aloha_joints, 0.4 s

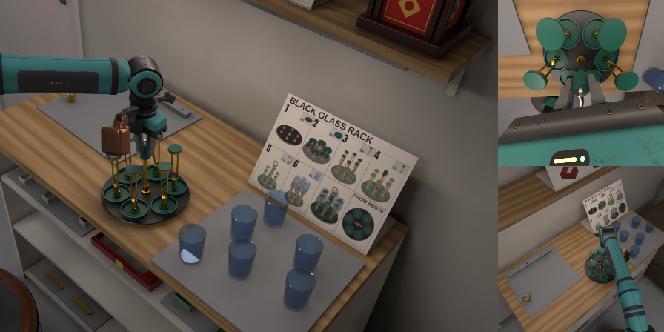R joints 45 1 95 0 84 139, 487 -434 174, 0 0 -100, -8 -100 0, 27. Base. Camera -449 -1083 1064, 73 27 -63, 43 -90 11
[0.793, 0.019, 1.659, -0.001, 1.464, 2.431, 0.24, 0.000, 0.000, 0.000]

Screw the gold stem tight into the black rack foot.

[0.792, 0.021, 1.658, 0.000, 1.464, 2.680, 0.34, 0.000, 0.000, 0.000]
